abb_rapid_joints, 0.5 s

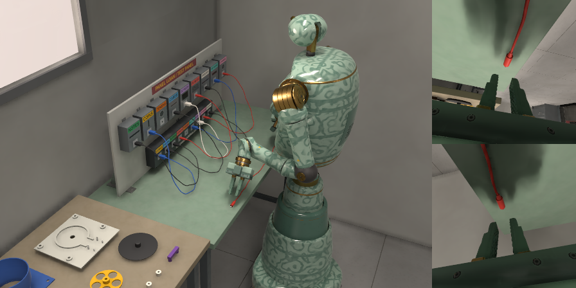R joints -21 6 -12 124 9 -134 144, 220 -333 64, -1 -65 -76, 100 0 -1, 21. L joints -21 4 -11 123 6 -130 141, 221 334 61, 0 64 -77, -100 -1 0, 21. Torso joints 422. Base. Camera -445 1852 1290, 38 -77 -51, -90 -45 0
T_ROB_R: MoveAbsJ [-20.8,5.8,-12.4,123.9,9.3,-134.3,144.2], vmax, fine, tool0;
T_ROB_R: g_MoveTo 20.7;
T_ROB_L: MoveAbsJ [-21.3,3.8,-10.8,123.2,5.6,-130.2,140.7], vmax, fine, tool0;
T_ROB_L: g_MoveTo 20.7;
Set_torso [422.5];
Set_base [0.0,0.0,0.0];

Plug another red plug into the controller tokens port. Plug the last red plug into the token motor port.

T_ROB_R: MoveAbsJ [-20.1,9.6,-13.7,115.9,8.9,-126.6,147.3], vmax, fine, tool0;
T_ROB_L: MoveAbsJ [-21.1,6.5,-11.4,116.2,4.3,-122.9,142.5], vmax, fine, tool0;
Set_base [0.0,0.1,0.0];
